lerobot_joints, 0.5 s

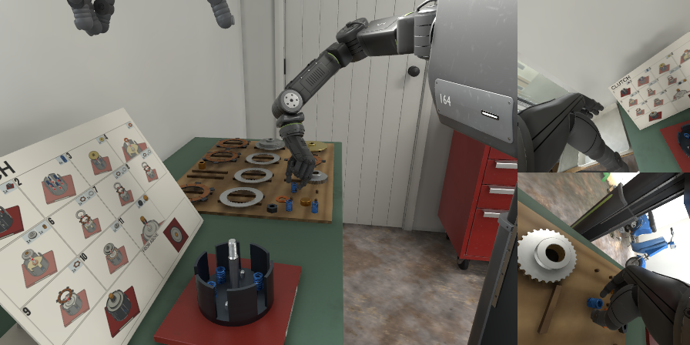R joints 82 80 -115 114 113 -52 -125, 353 -294 36, 36 13 -93, -67 73 -16, 13, tips 12 22 104, 13 58 105, 6 37 63, -8 34 56, -18 33 50. L joints 144 48 -124 102 98 -68 49, 539 222 420, 0 0 -100, -100 0 0, 81, tips 13 10 103, 18 -89 104, 3 -90 105, -11 -90 102, -24 -88 86. Torso joints 791. Base. Camera 477 526 410, -4 -92 -38, -100 5 -3
{"right_j1.pos": 82.5, "right_j2.pos": 80.5, "right_j3.pos": -115.3, "right_j4.pos": 113.7, "right_j5.pos": 113.2, "right_j6.pos": -52.1, "right_j7.pos": -125.3, "right_grip.pos": 16, "right_thumb_x.pos": 12.3, "right_thumb_y.pos": 21.6, "right_thumb_z.pos": 104.0, "right_index_x.pos": 12.6, "right_index_y.pos": 57.6, "right_index_z.pos": 105.3, "right_middle_x.pos": 5.5, "right_middle_y.pos": 36.5, "right_middle_z.pos": 62.5, "right_ring_x.pos": -8.3, "right_ring_y.pos": 34.1, "right_ring_z.pos": 55.5, "right_little_x.pos": -18.0, "right_little_y.pos": 33.1, "right_little_z.pos": 49.9, "left_j1.pos": 144.0, "left_j2.pos": 47.7, "left_j3.pos": -123.6, "left_j4.pos": 101.6, "left_j5.pos": 97.6, "left_j6.pos": -67.6, "left_j7.pos": 49.1, "left_grip.pos": 100, "left_thumb_x.pos": 12.6, "left_thumb_y.pos": 10.4, "left_thumb_z.pos": 103.3, "left_index_x.pos": 17.7, "left_index_y.pos": -89.0, "left_index_z.pos": 104.3, "left_middle_x.pos": 3.4, "left_middle_y.pos": -89.5, "left_middle_z.pos": 105.2, "left_ring_x.pos": -10.5, "left_ring_y.pos": -90.1, "left_ring_z.pos": 102.1, "left_little_x.pos": -23.7, "left_little_y.pos": -87.9, "left_little_z.pos": 85.7, "t1.pos": 791.5, "forward.pos": 0.0, "left.pos": 0.0, "turn_left.pos": 0.0}

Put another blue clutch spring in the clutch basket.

{"right_j1.pos": 82.2, "right_j2.pos": 80.3, "right_j3.pos": -115.4, "right_j4.pos": 113.4, "right_j5.pos": 113.2, "right_j6.pos": -51.8, "right_j7.pos": -125.5, "right_grip.pos": 8, "right_thumb_x.pos": 12.3, "right_thumb_y.pos": 25.6, "right_thumb_z.pos": 104.0, "right_index_x.pos": 12.6, "right_index_y.pos": 52.3, "right_index_z.pos": 105.3, "right_middle_x.pos": 5.5, "right_middle_y.pos": 36.5, "right_middle_z.pos": 62.6, "right_ring_x.pos": -8.3, "right_ring_y.pos": 34.2, "right_ring_z.pos": 55.6, "right_little_x.pos": -17.8, "right_little_y.pos": 33.0, "right_little_z.pos": 50.0, "left_j1.pos": 144.0, "left_j2.pos": 47.7, "left_j3.pos": -123.6, "left_j4.pos": 101.6, "left_j5.pos": 97.6, "left_j6.pos": -67.6, "left_j7.pos": 49.1, "left_grip.pos": 100, "left_thumb_x.pos": 12.6, "left_thumb_y.pos": 10.4, "left_thumb_z.pos": 103.3, "left_index_x.pos": 17.7, "left_index_y.pos": -89.0, "left_index_z.pos": 104.3, "left_middle_x.pos": 3.4, "left_middle_y.pos": -89.5, "left_middle_z.pos": 105.2, "left_ring_x.pos": -10.5, "left_ring_y.pos": -90.1, "left_ring_z.pos": 102.1, "left_little_x.pos": -23.7, "left_little_y.pos": -87.9, "left_little_z.pos": 85.7, "t1.pos": 791.5, "forward.pos": 0.1, "left.pos": 0.0, "turn_left.pos": 0.0}
